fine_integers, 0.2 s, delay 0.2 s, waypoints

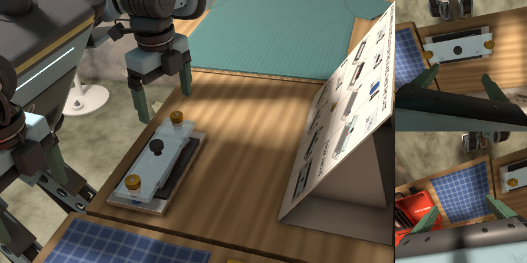R 359 -261 192, 0 0 -100, 0 100 0, 110. L 403 53 172, 1 0 -100, 30 95 0, 101. Camera 799 -549 635, -39 70 -60, 90 42 -9
35887,-26114,19215,10,31415,9,11000,40272,5278,17222,4823,30988,-12,10113

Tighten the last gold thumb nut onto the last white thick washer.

35865,-26109,19232,10,31416,-4,11000,41529,10841,19722,841,31384,86,10979
